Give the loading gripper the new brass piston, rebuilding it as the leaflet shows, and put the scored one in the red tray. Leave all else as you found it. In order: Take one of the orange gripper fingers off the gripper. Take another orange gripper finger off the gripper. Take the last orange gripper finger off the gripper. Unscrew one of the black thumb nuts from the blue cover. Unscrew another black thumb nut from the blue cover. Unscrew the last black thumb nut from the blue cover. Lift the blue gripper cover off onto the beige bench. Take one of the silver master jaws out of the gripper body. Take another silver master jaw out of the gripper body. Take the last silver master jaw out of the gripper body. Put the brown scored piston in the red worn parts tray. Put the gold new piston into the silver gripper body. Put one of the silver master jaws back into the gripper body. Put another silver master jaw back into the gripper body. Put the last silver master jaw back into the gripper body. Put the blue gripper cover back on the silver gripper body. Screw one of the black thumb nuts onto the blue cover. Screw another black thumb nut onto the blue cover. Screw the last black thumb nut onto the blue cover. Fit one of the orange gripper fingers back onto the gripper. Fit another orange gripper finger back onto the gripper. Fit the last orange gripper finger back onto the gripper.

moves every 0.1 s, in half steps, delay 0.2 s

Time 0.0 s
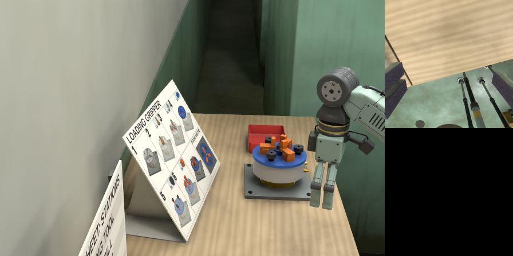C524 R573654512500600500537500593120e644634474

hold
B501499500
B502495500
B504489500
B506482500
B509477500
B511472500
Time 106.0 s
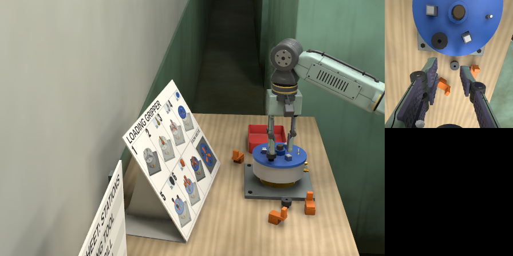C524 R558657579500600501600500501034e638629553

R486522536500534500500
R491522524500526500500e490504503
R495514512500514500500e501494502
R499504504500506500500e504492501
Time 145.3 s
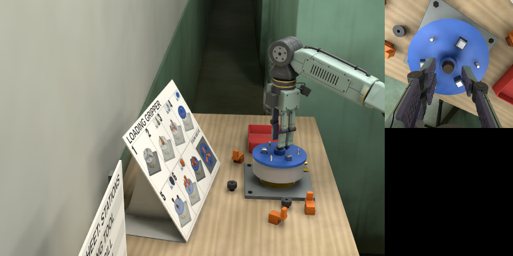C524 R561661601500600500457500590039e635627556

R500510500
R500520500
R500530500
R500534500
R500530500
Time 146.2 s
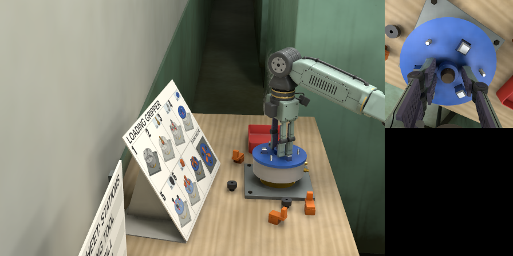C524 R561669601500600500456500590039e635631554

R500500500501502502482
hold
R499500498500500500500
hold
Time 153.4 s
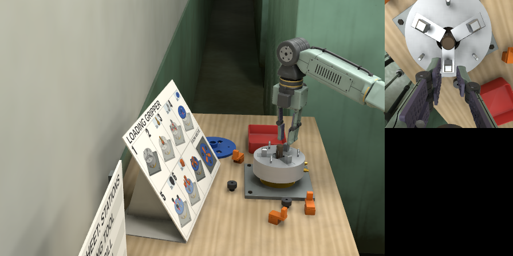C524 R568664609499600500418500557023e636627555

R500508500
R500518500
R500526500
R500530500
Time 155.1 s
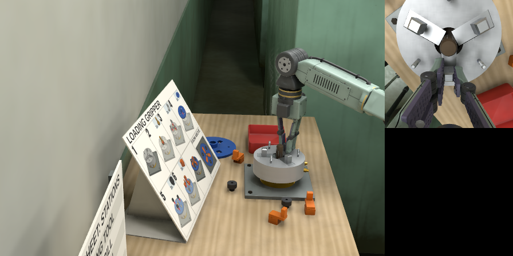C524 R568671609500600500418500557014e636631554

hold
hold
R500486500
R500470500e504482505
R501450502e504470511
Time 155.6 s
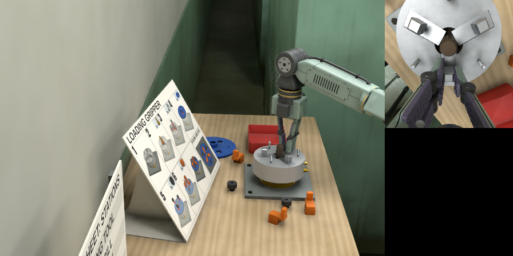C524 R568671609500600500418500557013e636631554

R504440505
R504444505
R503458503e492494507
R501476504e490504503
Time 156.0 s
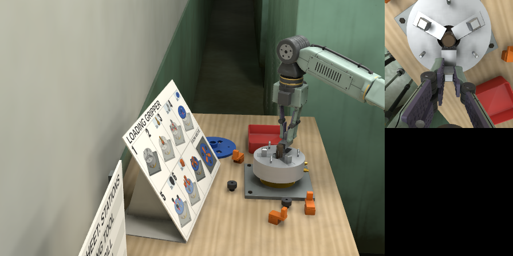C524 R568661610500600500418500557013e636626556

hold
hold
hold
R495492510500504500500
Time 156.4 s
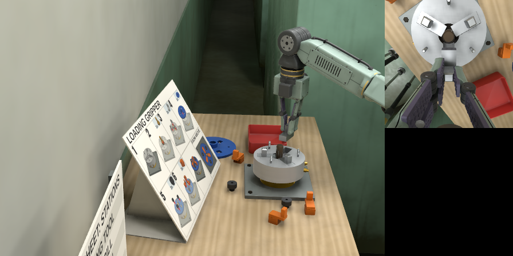C524 R568657610500600500418500557013e635625557

R487486525500510500500
R473490553498520501500
R461504575498528501500
R456534581500534500500
R460562573501536502500e440530529
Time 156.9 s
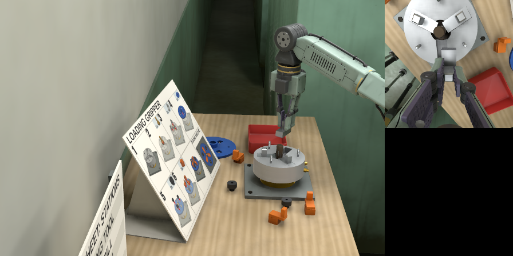C524 R566655616500600500422500562013e630625560

R471588555501538502500e456542514
R482600537501538502500e469552501
R491600519502532499500e482556491
R496592508502526499500e488554489
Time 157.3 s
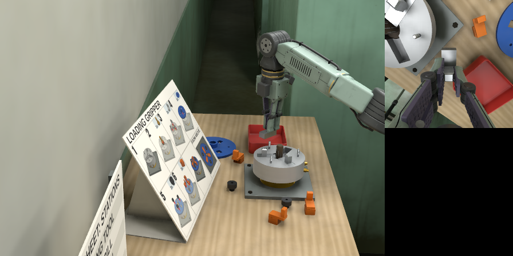C524 R558666631500600499440501580013e617630567

R499566503502516499500e496538489
R500544500
R500524500
R502514499501500502514
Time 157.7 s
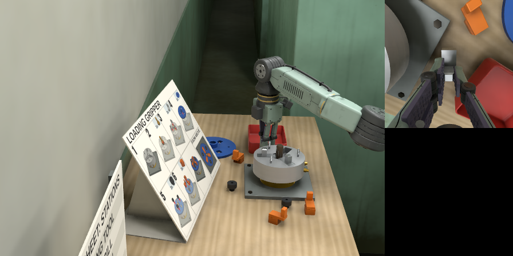C524 R556684633500600500456500590013e614640566

R500506500501500502511
hold
R500500500
hold
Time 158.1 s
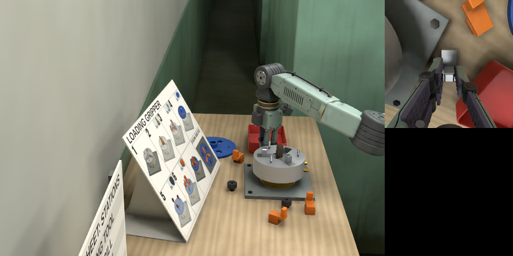C524 R556689633499600500457499590021e614642565

hold
hold
R500488500
R500474500
R499450498498506501500
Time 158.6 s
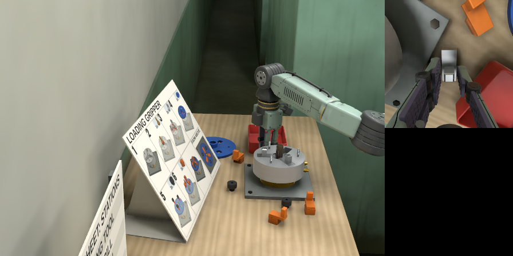C524 R556689633499600500457499590025e614642565

R499428496497512499503e502464512
R498412486499520498500e506460511
R496408474500528500500e510466505
R491416451500532500495e518470496
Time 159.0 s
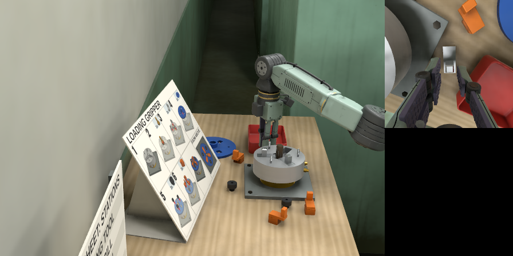C524 R556679633499600500461500592025e614638566

R489434432500532500500e532460490
R485458412499532498500e538472482
R485480406500532500500e532498475
R483502407500530500500e525516473
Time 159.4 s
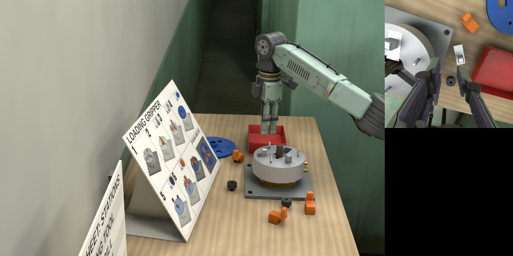C524 R555664626499600500478500598024e618630566

R487516418500526500500e526510475
R491520444500520500500e522498485
R494518468498512501500e515492493
R498512486498506501500e508496498
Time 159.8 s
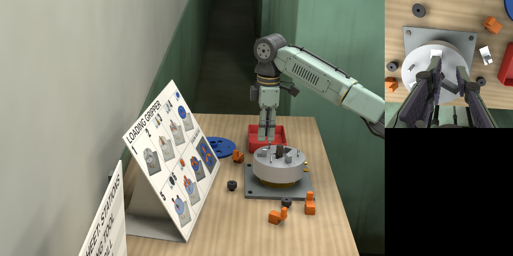C524 R552661605500600501502499600023e624631561

hold
hold
hold
R500508500
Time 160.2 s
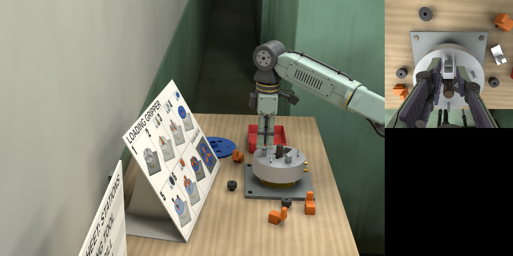C524 R551664601499600500508500600023e626630560

R500516500
R500526500
R500530500
R500528500
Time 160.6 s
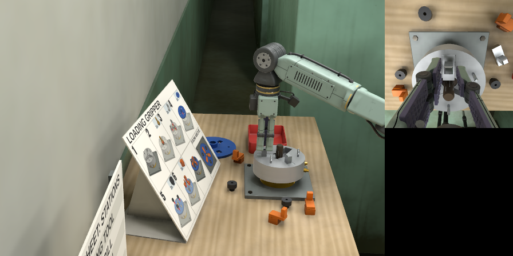C524 R551666601499600500508500600023e626631559

R500518500
hold
hold
hold
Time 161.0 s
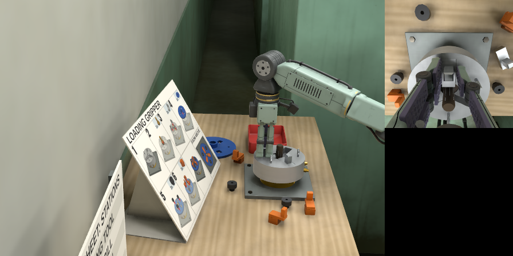C524 R551670601499600500508500600023e626634558

R500500500500500500484
hold
hold
hold
hold
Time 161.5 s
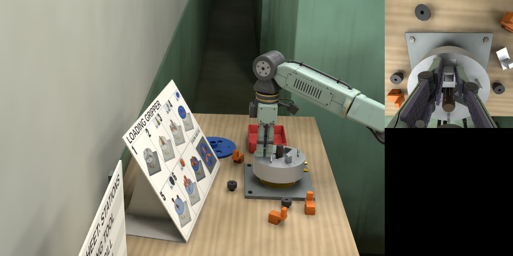C524 R551671601499600500508500600016e626634558

hold
hold
hold
hold
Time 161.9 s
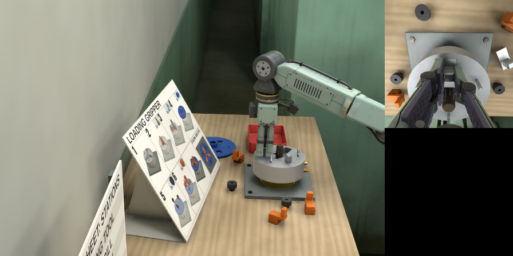C524 R551671601499600500508500600014e626634558

hold
R500488500
R500472500e499478509
R496450501
R494438502
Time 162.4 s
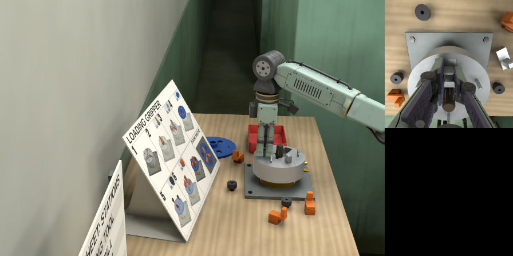C524 R551670601499600500508500600013e626634558

R494442502
R496458499
R498478501
R498490501
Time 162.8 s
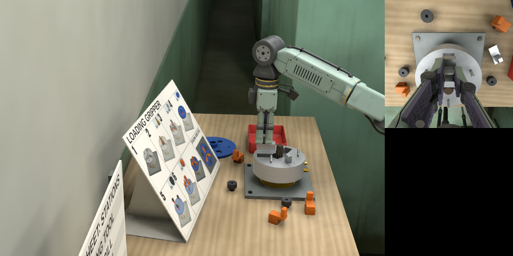C524 R550659601499600500507500600013e625628561

R500498500
hold
R501498497
R499494490500504500500
R497490476500508500500
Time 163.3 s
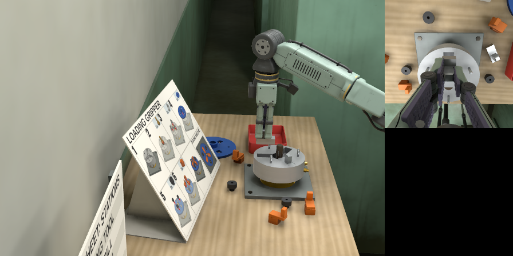C524 R550656601499600500508500600013e625627562

R492492448499516498500e507500496
R489498424499522498500e512506490
R484514411500526500500e512516484
R484528409501530502500e510526480
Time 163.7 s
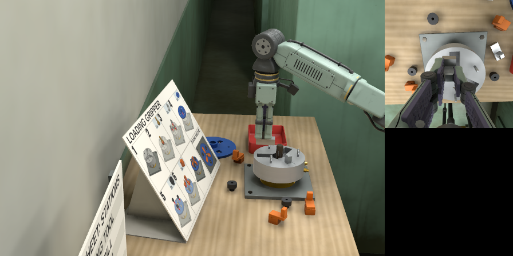C524 R549655596500600500514500599013e625627562

R484550411500532500500e517522480
R488566422500530500500e519518481
R492582442498530501500e519526479
R494590460498530501500e512546477
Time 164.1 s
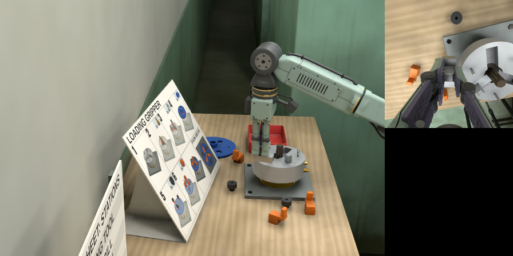C524 R545661578500600501534499594013e628632558

R497588478500526500500e506550479
R499576490500520500500e508538485
R501558497
R500538500
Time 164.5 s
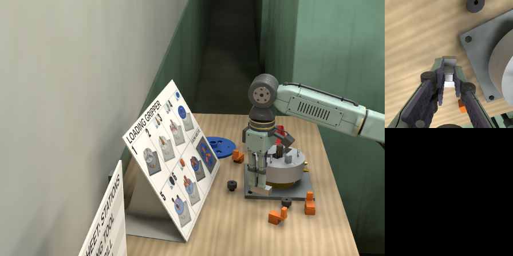C524 R544679568500600501552500585013e630639554

R498520501
R500512500500500500514
R500504500500502500511
hold
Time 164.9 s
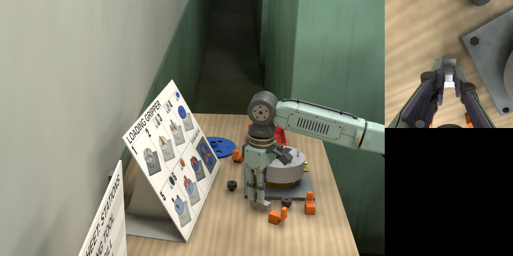C524 R544688568500600500556500583013e631644552

R500500500
hold
hold
hold
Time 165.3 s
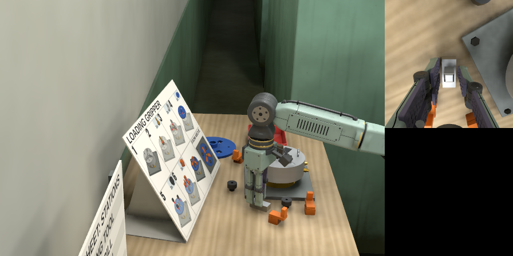C524 R544688568500600500557500582028e631644552

hold
R500486500
R500468500
R503438503500508500500
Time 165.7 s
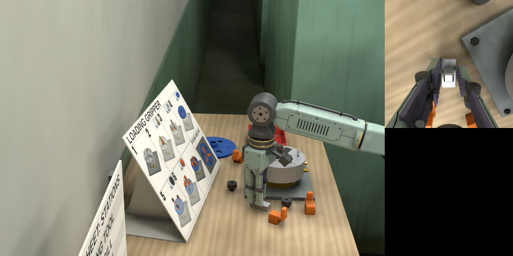C524 R544688568500600500557500582025e631644552

R507416508500518500503e500456513
R522404522500530500500e507450510
R538408540500536500500e516454505
R556430558500538500495e528472495
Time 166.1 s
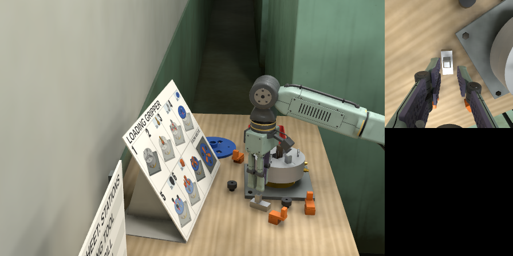C524 R545675569499600500563500577027e631639554

R565456567500538500500e535478491
R572480574501538497500e548468491
R568496569501534497500e544472492
R552510551501524497500e529492491
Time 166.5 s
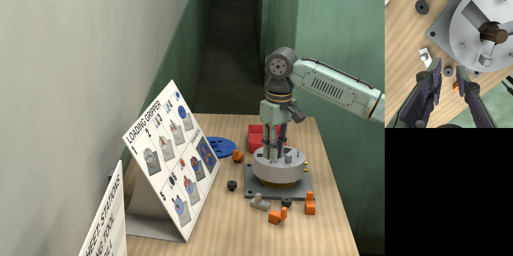C524 R555662579499600500580501560023e636632553

R531516532502516499500e514508491
R513512515
hold
hold
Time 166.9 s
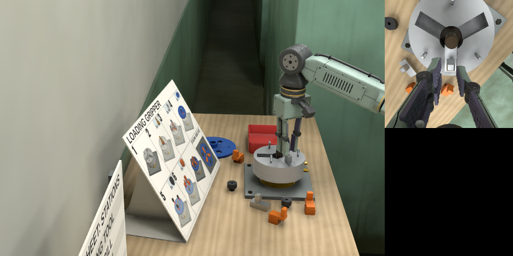C524 R566663590499600500590501544023e643629551

hold
R500510500
R500518500
R500526500
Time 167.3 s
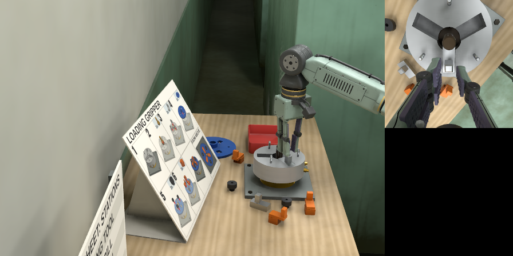C524 R566664591499600500590500543023e643630551

R501530502
R500528500
R500518500
R500508500
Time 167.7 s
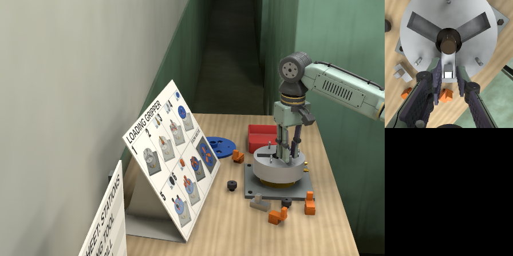C524 R566669591500600501590500543023e643632550

hold
hold
R500500500500500500484
hold
hold
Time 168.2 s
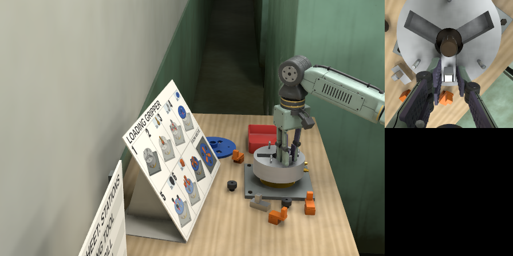C524 R566671591500600500590500543023e643634549

hold
hold
hold
hold
